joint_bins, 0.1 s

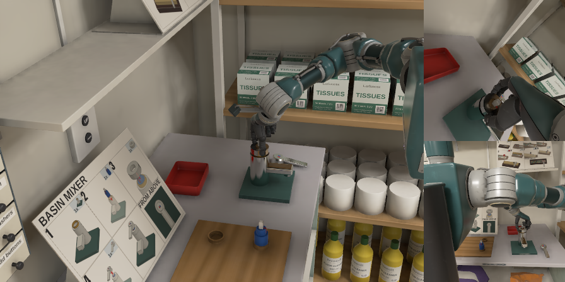R joints 65 59 -84 118 41 -104 123, 471 -278 1019, -1 0 -100, 41 -91 0, 47, tips 15 17 124, 23 78 125, 6 79 125, -10 40 64, -22 40 58. Torso joints 842. Base. Camera 209 979 1753, 27 -83 -48, -96 -29 -5

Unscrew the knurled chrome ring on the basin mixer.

127 142 126 135 119 160 93 82 128 129 128 128 127 128 128 128 128 128 128 127 128 128 128 128 128 128 128
